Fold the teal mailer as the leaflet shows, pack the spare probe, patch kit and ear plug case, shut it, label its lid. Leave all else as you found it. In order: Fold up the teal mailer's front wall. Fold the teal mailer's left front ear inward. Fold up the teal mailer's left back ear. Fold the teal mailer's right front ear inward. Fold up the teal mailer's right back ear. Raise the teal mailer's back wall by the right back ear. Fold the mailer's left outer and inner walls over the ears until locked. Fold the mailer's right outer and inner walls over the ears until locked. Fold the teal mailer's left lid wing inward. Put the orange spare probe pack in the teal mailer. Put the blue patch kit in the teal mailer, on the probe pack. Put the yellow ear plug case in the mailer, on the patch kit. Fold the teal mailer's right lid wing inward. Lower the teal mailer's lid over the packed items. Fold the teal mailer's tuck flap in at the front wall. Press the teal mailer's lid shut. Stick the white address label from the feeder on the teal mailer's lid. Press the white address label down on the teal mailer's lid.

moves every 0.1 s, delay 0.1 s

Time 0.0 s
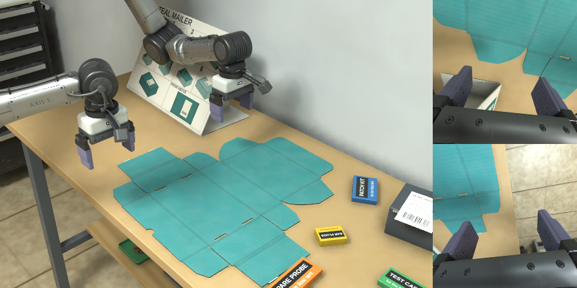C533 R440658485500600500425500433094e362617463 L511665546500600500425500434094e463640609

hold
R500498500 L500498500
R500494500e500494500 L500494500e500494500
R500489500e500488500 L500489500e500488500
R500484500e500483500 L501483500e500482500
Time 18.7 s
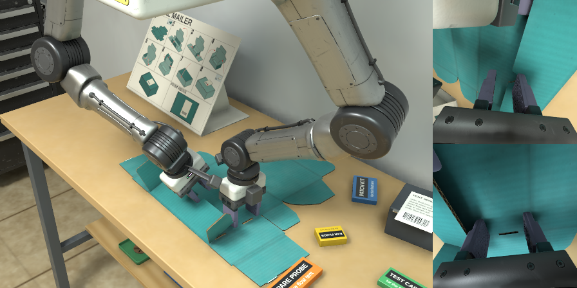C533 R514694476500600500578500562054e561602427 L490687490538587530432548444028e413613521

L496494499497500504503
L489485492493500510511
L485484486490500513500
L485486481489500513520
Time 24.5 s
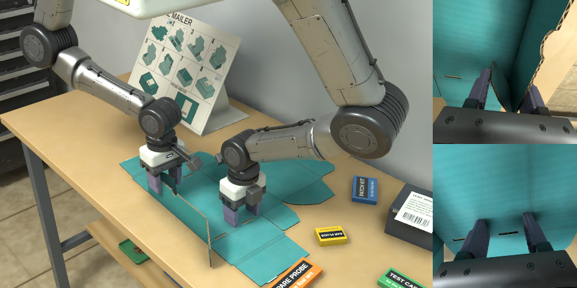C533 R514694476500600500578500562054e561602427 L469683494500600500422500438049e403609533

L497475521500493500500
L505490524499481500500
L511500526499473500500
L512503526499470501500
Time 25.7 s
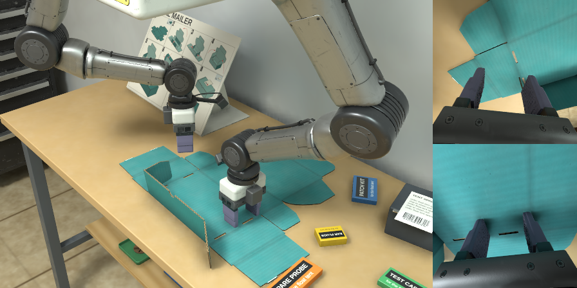C533 R514694476500600500578500562054e561602427 L481675525502600495515495401059e401609530

L511506524499473500500
L510512522500475501500
L507522517500481501500
L504535510500489500500
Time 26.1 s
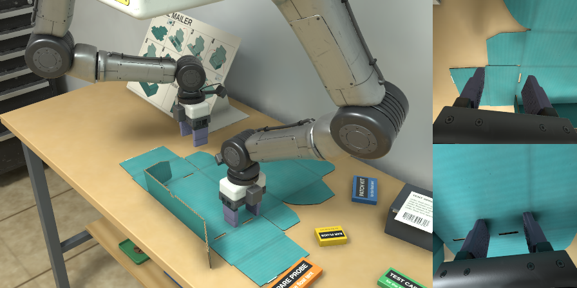C533 R514694476500600500578500562054e561602427 L486678535503600495554494416059e407611525

L500533505500495500500
L500516501
L499503501
hold
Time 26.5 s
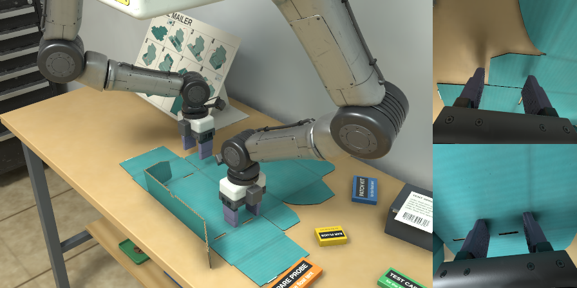C533 R514694476500600500578500562054e560602427 L488690538503600495563494422059e412613523

hold
hold
L499509500
L499517500
L502513497
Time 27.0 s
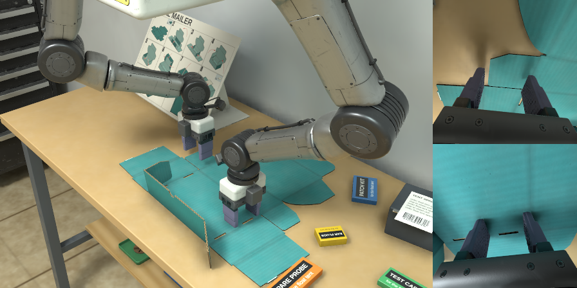C533 R514694476500600500578500562054e561602427 L488691538503600495562494422059e413613523

L505504494
L505501493
L503500495
L503498495
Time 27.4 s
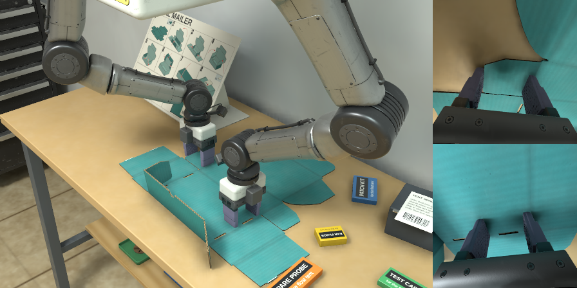C533 R514694476500600500578500562054e561602427 L489694537503600496562495422062e415614522

L503495496
L503491495
L504489495
L504489494e496499502
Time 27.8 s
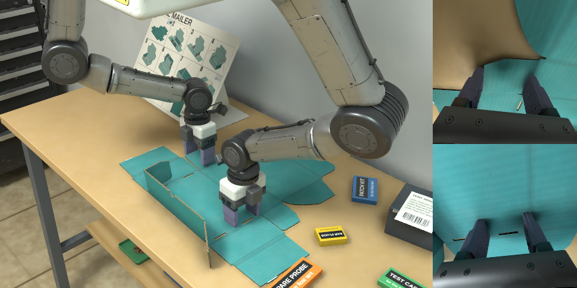C533 R514694476500600500578500562054e561602427 L489692537502600496562495422062e415614522

L505489494e497499501
L505490493
L505492493499500498500
L501498498
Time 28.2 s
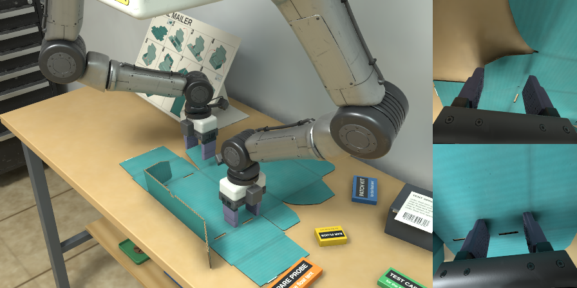C533 R514694476500600500578500562054e561602427 L489688536502600496562496422062e413613522

L496506504
L494514507497500498500
L494517508496500496500
L496512505495500495500
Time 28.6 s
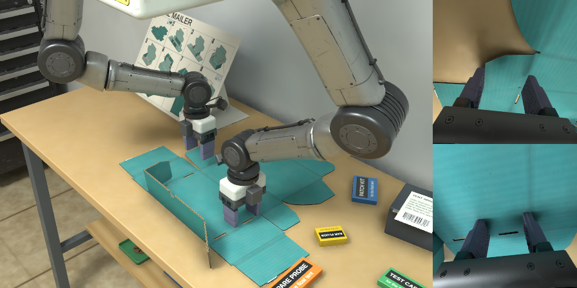C533 R514694476500600500578500562054e561602427 L489690537504600494562493422059e413613523

L499505500495500496500
L502500496495500496500
L504497495494500495500
L503491495491500493500
